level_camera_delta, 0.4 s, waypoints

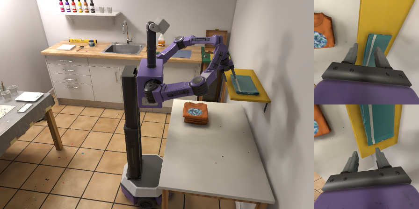R 500 625 1339, 45 89 -7, 88 -45 -14, 50. L 539 628 1597, 44 89 -7, 88 -45 -14, 50. Base. Camera 1094, 0 53 85, 100 0 0

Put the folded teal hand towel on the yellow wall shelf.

R429496511498500488500 L429495511498500488500 B500500500
